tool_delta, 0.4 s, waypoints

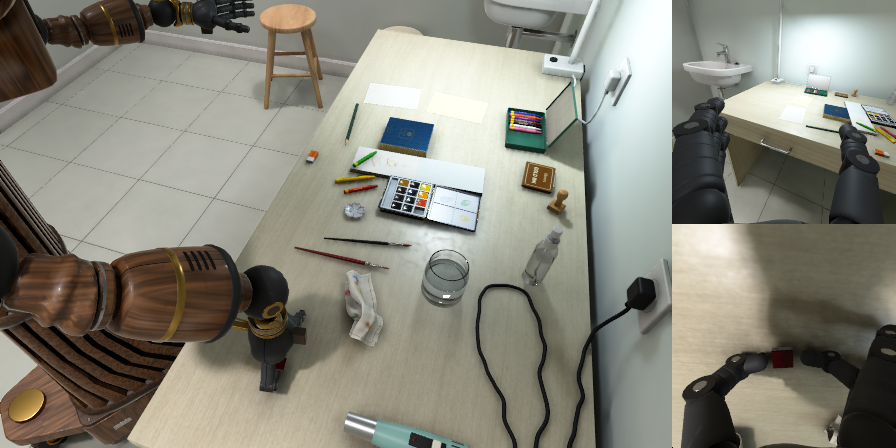R -110 773 358, 0 100 0, 15 0 99, 33, tips 0 -26 129, 23 101 131, 0 25 130, -23 101 131. L -258 549 1288, 100 8 4, 4 1 -100, 126, tips 0 76 145, 23 -74 147, 0 -74 147, -23 -74 147. Camera 1599, -1 74 67, 100 1 0

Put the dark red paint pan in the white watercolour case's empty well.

R499500503500500500500i500502498m500500501r500502498 L500500500
